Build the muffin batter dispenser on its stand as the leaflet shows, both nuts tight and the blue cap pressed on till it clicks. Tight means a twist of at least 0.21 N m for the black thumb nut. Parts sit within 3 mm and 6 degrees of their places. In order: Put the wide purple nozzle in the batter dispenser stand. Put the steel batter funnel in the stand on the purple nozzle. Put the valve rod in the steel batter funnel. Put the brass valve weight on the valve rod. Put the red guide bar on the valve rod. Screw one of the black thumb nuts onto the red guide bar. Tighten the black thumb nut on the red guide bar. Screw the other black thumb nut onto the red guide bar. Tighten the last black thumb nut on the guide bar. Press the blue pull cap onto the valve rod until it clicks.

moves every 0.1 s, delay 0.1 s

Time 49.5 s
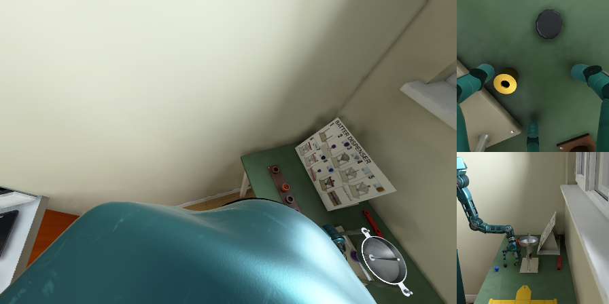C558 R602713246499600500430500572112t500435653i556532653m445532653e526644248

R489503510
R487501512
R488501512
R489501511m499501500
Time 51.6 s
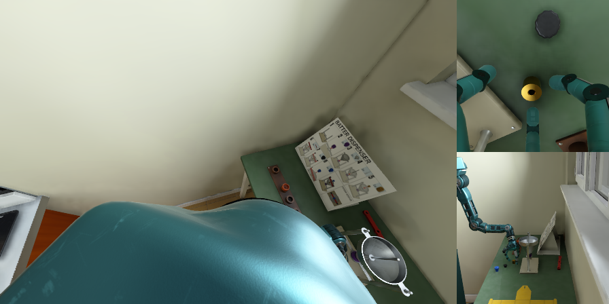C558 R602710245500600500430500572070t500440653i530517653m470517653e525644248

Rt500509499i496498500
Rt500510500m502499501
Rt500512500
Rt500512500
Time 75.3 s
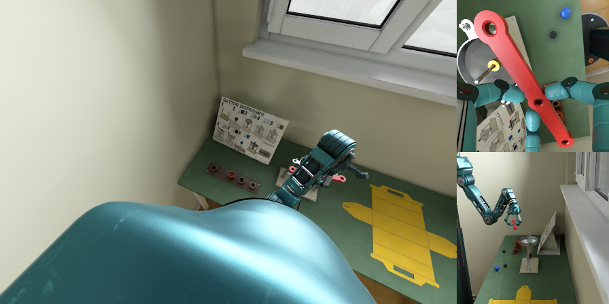C558 R586638312500600500405500469027t500481635i522513636m482510635e539632278

R508494510500503500500i490491493m506502498
R514492518500506500500i490491493m506502498
R521492525500508500500i490491493m506502498
R527494531500510500500i490491493m506502498
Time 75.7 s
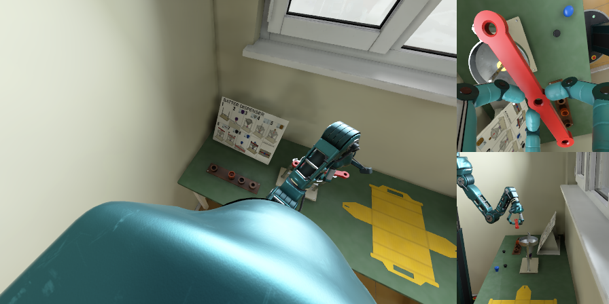C558 R590636318500600500403500475027t500481635i522513636m482510635e542629282

R527500531500511500500i490491493m506502498
R523507527500510499500i490491493m506502498
R517511519501508499500i490491493m506502498
R510511511501505499500i490491493m506502498
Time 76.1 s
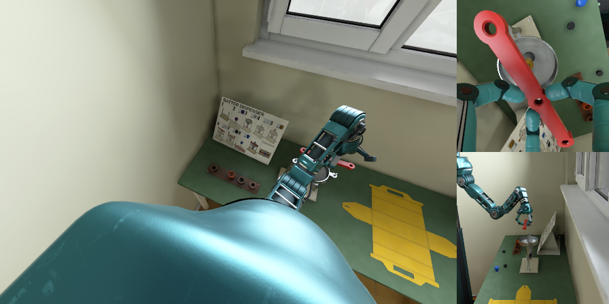C558 R601637329499600499401499489027t500481635i522513636m482510635e548620290

R504508505501503499500i490491493m506502498
R501504501i490491493m506502498
Ri490491493m506502498
Ri490491493m506502498
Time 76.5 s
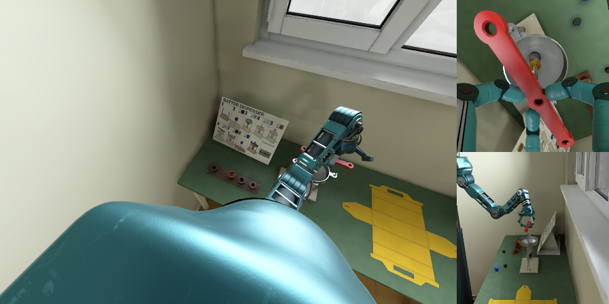C558 R603640332500600500400500493027t500481635i522513636m482510635e548619291

Ri490491493m506502498
R500503500i490491493m506502498
R500508501500499501500i490491493m506502498
R500514501500498502500i490491493m506502498
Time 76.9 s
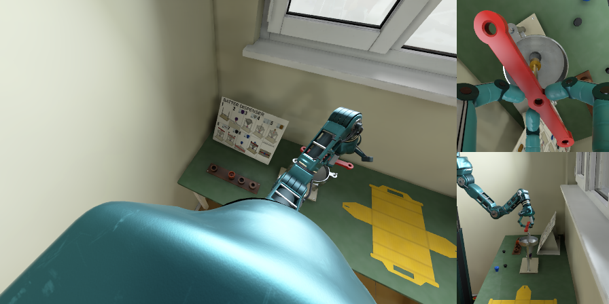C558 R603641332500600500400500493027t500481635i522513636m482510635e548620290

R501519500501498501500i490491493m506502498
R501521500i490491493m506502498
R500519499i490491493m506502498
R500515500500500500500i490491493m506502498
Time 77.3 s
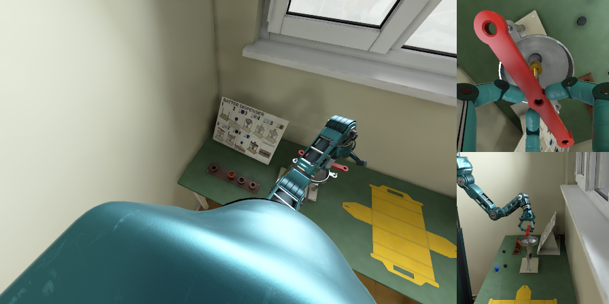C558 R603649332499600501400499491027t500481635i522513636m482510635e546622288

R500514500i490491493m506502498
R500514500i490491493m506502498
R500514500i490491493m506502498
R500513500i490491493m506502498
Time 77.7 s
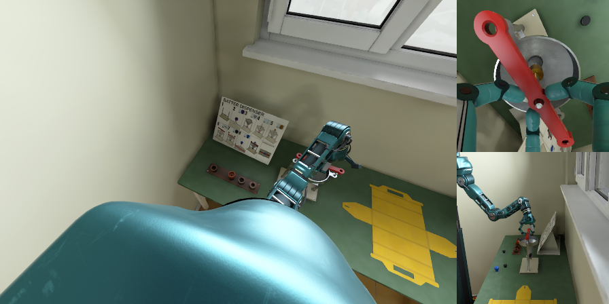C558 R603655332498600501400499491027t500481635i522513636m482510635e545624286

R499512500i490491493m506502498
R499512500i490491493m506502498
R500511500i490491493m506502498
R500511500i490491493m506502498
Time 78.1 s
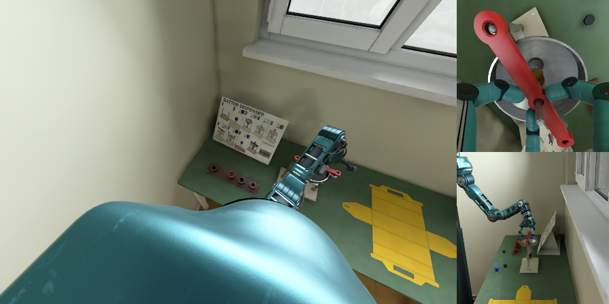C558 R603660332499600501400499491027t500481635i522513636m482510635e544626285

R500510499i490491493m506502498
R500508499i490491493m506502498
Ri490491493m506502498
R500501500i490490493m506502498
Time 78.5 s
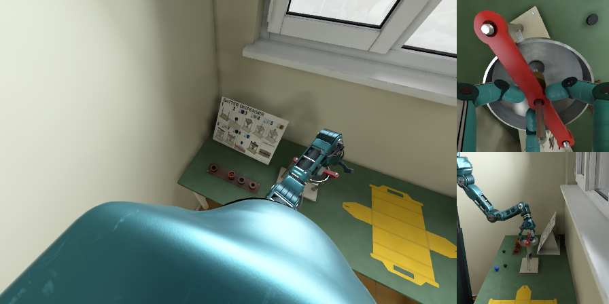C558 R603664332499600501400499491027t500481635i522513636m482510635e543627284

Ri490490493m506502498
Ri490490493m506502498
Rt500501500i494494497m503501499
Rt500501500i499499500m501500500
R500500500t500499500i501500500m499500500
Rt500498500i501501500m498501500
R500499500t500497500i502501500m497501500
Rt500496500i502501500m497502500
R500496500t500490501i506504503m492505501
R500493500499500499500i505503502m493504501
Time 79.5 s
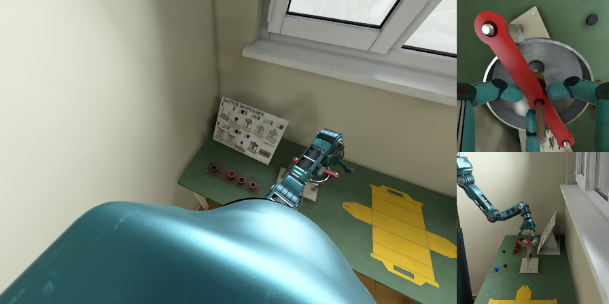C558 R603664332499600501400499491033t500478635i525514637m480512635e543627284

R500486500i502501500
R499476500i499500498
R499471499t500499500
R497475496
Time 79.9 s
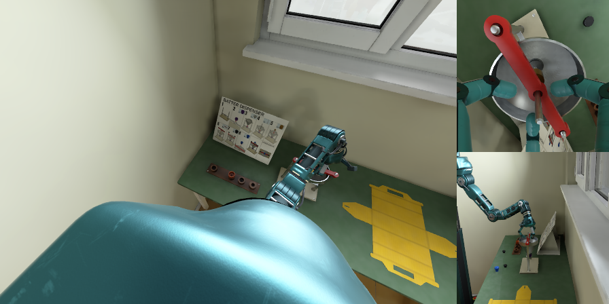C558 R603658332500600500400500491046t500469636i528516637m473516636e544625286

R491482488499499500500
R482487476499498500500
R473493467500498500500
R464501462500497500500
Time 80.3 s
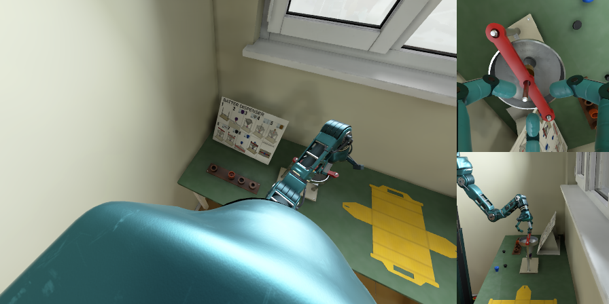C558 R597648325500600500401500489046t500469636i527516637m473516636e541629282

R458509463500496500500
R455516469499494501500
R454523476499493501500
R453528483499492501500
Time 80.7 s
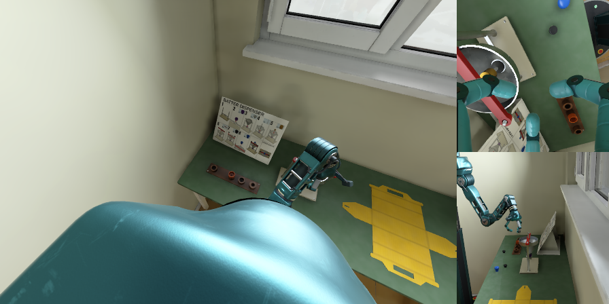C558 R582652312501600500401501483046t500469636i527516637m473516636e531638273

R453532488499492501500
R455534493500491501500
R455536495500490501500
R456536497500490500500
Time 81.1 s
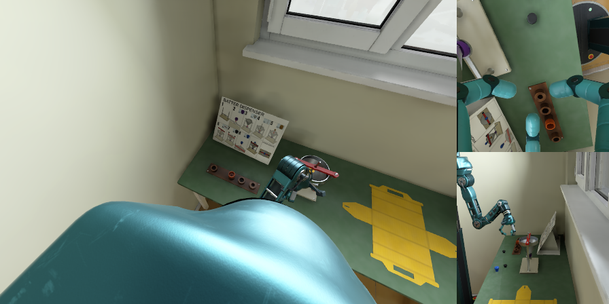C558 R563665306500600500404500471046t500469636i527516637m473516636e514645257

R456536497500491500500
R455536495500492501500
R456536494501494501500
R457536494501496501500
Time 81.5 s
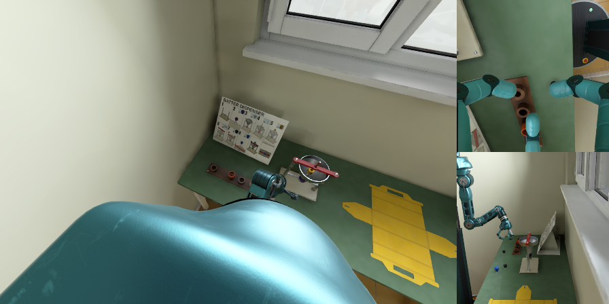C558 R543680305500600499409500458046t500469636i527516637m473516636e504646241

R460536495500497501500
R466536498500498501500
R476531500500498500500
R486522501
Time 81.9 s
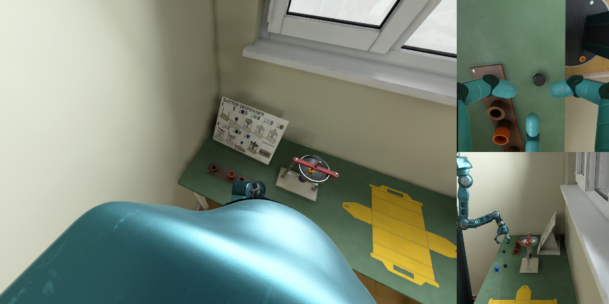C558 R525697303500600499411500454046t500469636i527516637m473516636e504645230

R494513500
R498506500501500501500
hold
hold
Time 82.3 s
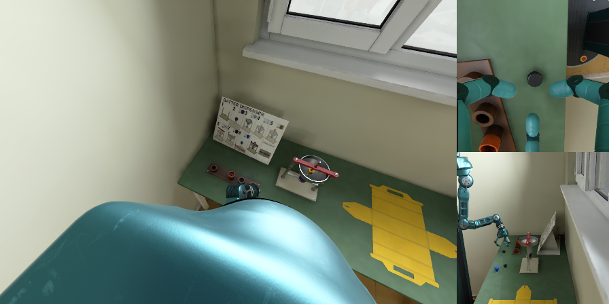C558 R523702303500600500412500453046t500469636i527516637m473516636e505645229

hold
R500504500t500500501
R500509499t500501500i497498499m503498499
R500518498i498499500m501499500
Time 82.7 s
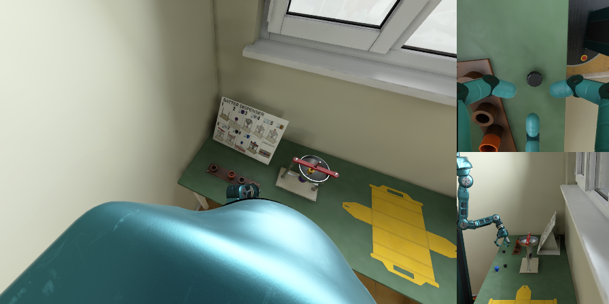C558 R523703303500600500412500453046t500468636i527516637m473516636e505645229

R500524497i498499499
R500525498t500504498i494497498m505497498
R500521500t500502500i499499500m501499500
R500516501t500504499i497498499m503498499
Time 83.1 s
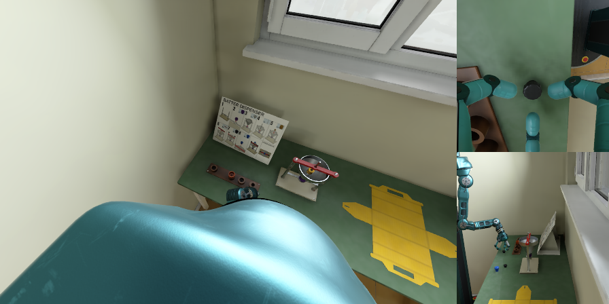C558 R523712302500600500412500453042t500470636i525514636m475515636e505645229

R500511500t500499501i502501501m498501501
Rt500499501i502501501
R500501499m498501501
hold
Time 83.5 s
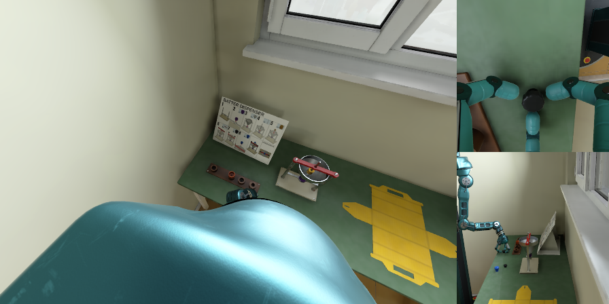C558 R523717302500600500412500453040t500471636i524514636m475514636e505645229

hold
Rt500504500i498499501m502499501
Rt500506500i496498500m504498500
Rm504498500
Rt500504500i495497500m504497500
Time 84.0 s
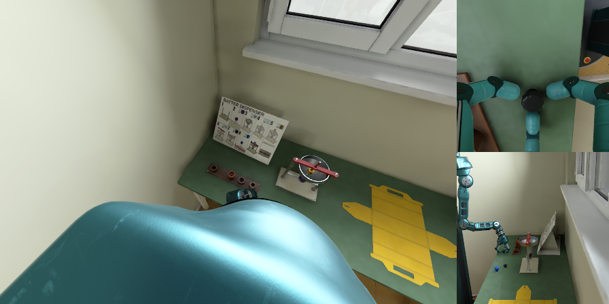C558 R523717302500600500412500453036t500474637i523513637m476514637e505645229

Rt500503500i496497500m504498500
Ri496498500m504498500
Rt500503500i495497500m504498500
Rt500503500m504498500
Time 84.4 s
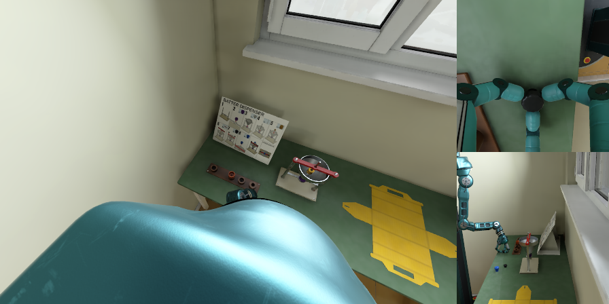C558 R523717302500600500412500453025t500479637i518510637m481511636e505645229

Rt500500499i498499499m502499499
Rt500502497i495497496m505497496
Rt500506495i491495493m509495493
Ri490494493m510494493
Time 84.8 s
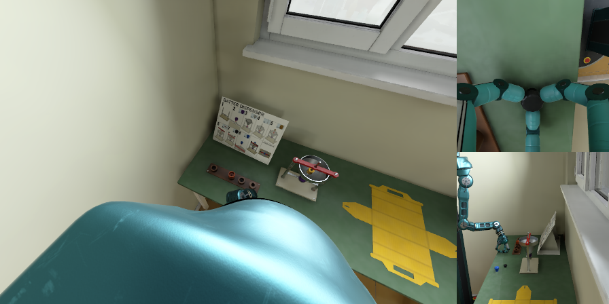C558 R523717302500600500412500453023t500480636i516509636m483510636e505645229

hold
R500495500i491495494m509495495
R501489501
R504480503500498500500
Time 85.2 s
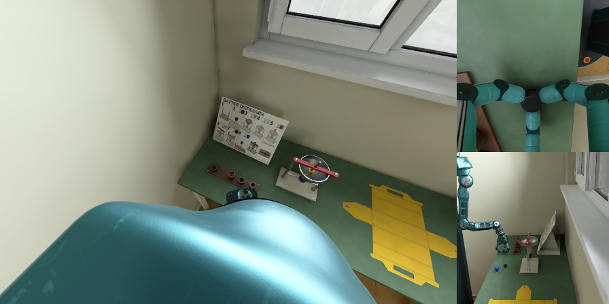C558 R523715302500600500412500453022t500480635i516509636m483510635e505645229

R509472508500497500500
R516465513499496500500
R522461518500496500500
R527459521500496500500
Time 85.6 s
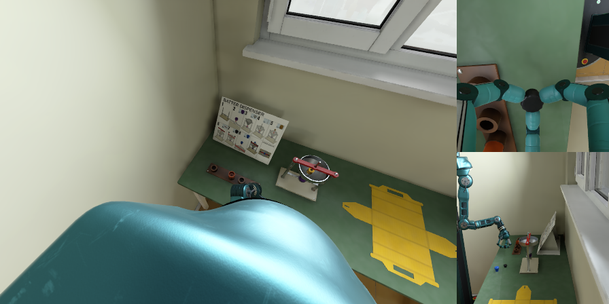C558 R528703306500600500414500449021t500480635i516509636m483510635e504645231

R529460521500497500500
R530460521500498500500
R530460520
R529460520
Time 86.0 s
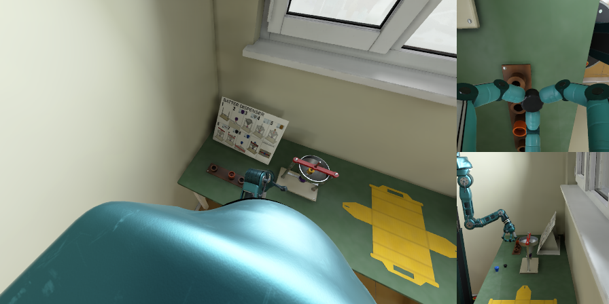C558 R540685315499600500416500446021t500480635i516509636m483510635e505646243

R529460520
R530460520
R532462521499499499500
R533465522499498499500
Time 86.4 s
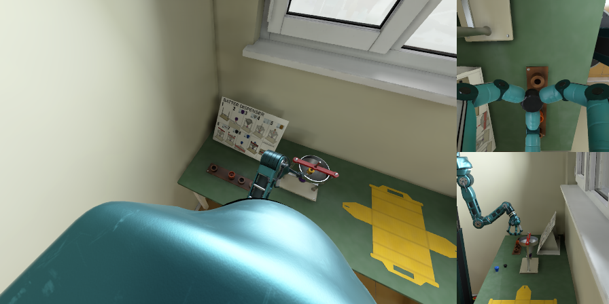C558 R553668323500600500416500446021t500480635i516509636m483510635e512645260

R536467522500497500500
R538472522500496500500
R540476523500495500500
R538482521500496500500
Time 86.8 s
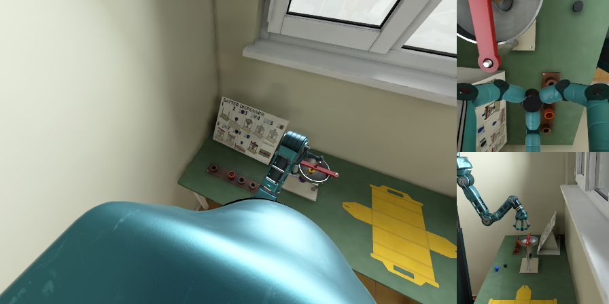C558 R568655333500600499419499441021t500480635i516509636m483510635e525638276

R533487518501497499500
R523492513501498499500
R514495508
R506497504
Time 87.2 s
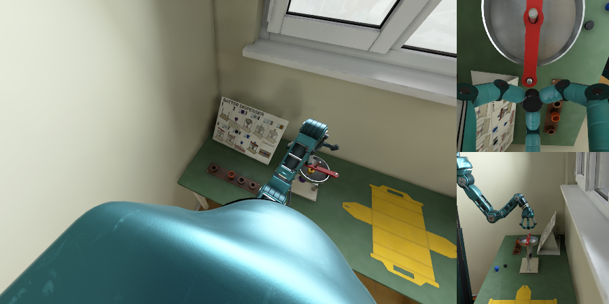C558 R581650340500600499422499438021t500480635i516509636m483510635e534630285

hold
Ri492494494m508494494
Ri492494494m508494494
R500501500i492494494m508494494
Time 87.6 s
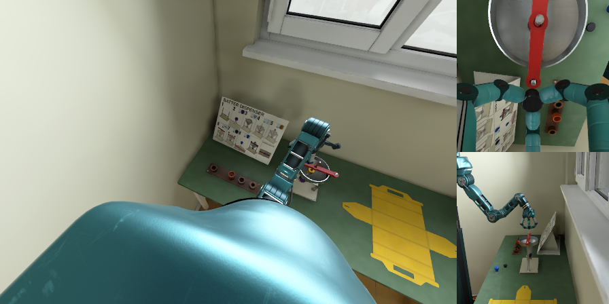C558 R582650340500600500422500438021t500480635i516509635m483510635e536629286

R499505499i492494494m508494495
R499510499i492494494m508494495
R499514499i492494494m508494495
R500515499i492494494m508494495
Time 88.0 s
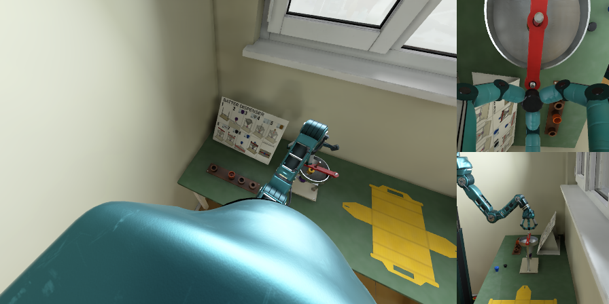C558 R581653340500600500422500438021t500480635i516509635m483510635e535630285

R500513499i492494494m508494494
R500509500i492494494m508493494
R500507500i492494494m508493494
R500506500500502500500i492494494m508493495
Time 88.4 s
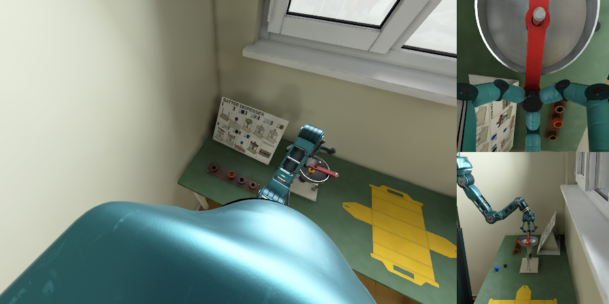C558 R581658340500600500422500438021t500480635i516509635m483510635e533632283

R500504500500511500500i492494494m508493495
R500503500500522500500t500505498i492494495m508493495
R500503500500527500500i492494495m508493495
R500503500500527501500i492494495m508493495
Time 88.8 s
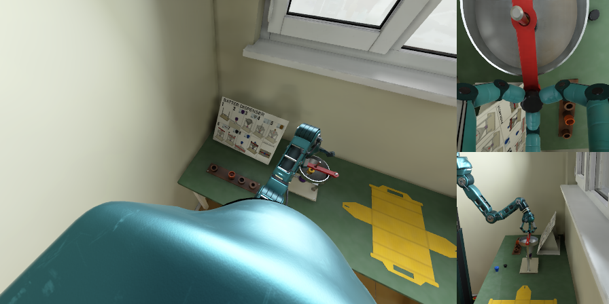C558 R582658340500600500410501456021t500480635i516509635m483510635e533632284

R500503500499517501500i492494495m508493495
R500503500499507500500i492494495m508493495
Ri492494495m508493495
Ri492494495m508493495
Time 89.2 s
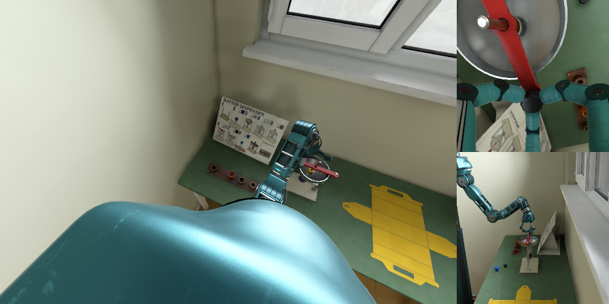C558 R582658340500600500403500475021t500480635i516509635m483510635e533631286

Rt500504498i494495496m506495496
R501502500499501501500t500501500i498498499m502498499
R501501501t500499500i501500500m499500500
R501500501500497500500t500499500
R500500501500492500500t500498500i501501500m499501500
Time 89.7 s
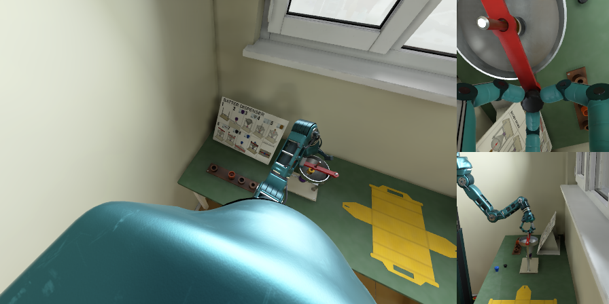C558 R582658340500600500403500475024t500479635i517510636m482510635e533630287

R501501505500493500500t500497500i501501500m498501500
R501501510t500494501i505503500m495503500
R495501518i506503500
R488501522i504502500m496502501
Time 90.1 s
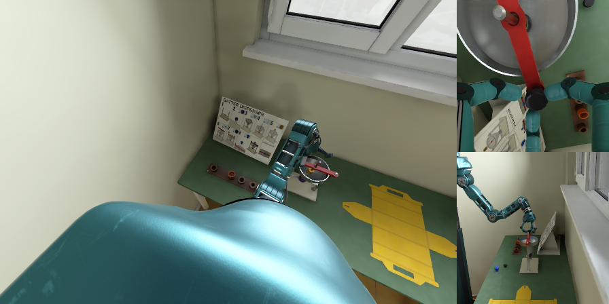C558 R582658343500600499405500468034t500475636i523513636m479512635e533630288

R481502508
R481501489
R496501481i497498500
R513500482
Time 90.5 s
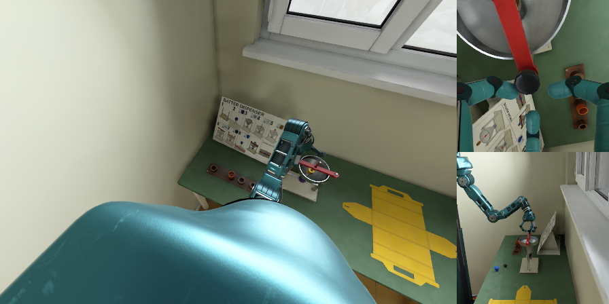C558 R575659342500600500405500468040t500472637i526515636m477513636e529631286

R510500477
R500501471t500503499
R507501475t500506498
R519501487t500508497
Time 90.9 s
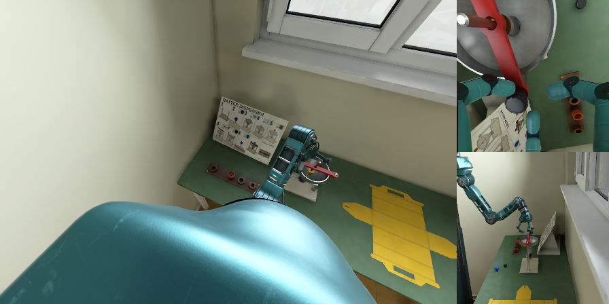C558 R577659334500600500405500468041t500469638i524514637m477513636e528634282

R516499508t500503499
R507501522t500499500
R514500522t500499501
R526501515
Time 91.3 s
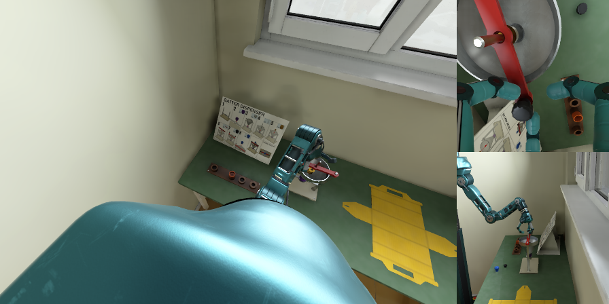C558 R584658338500600500406500467040t500473636i524514637m474515637e535632284

R519502518
R502501522m506496499
R484499511m503498499
R476498496m501500500
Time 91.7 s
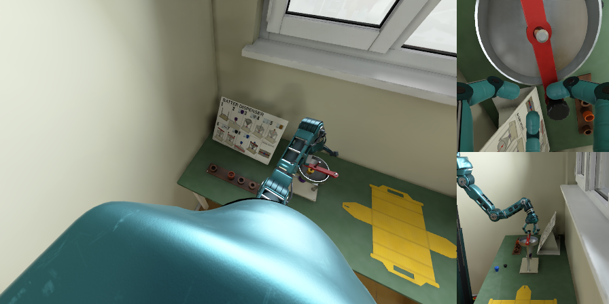C558 R586659345500600499405500468038t500473637i524514637m477513637e534627289

R474500502
R475500515i498499499
R476501507i495497498
R480501490i493496497
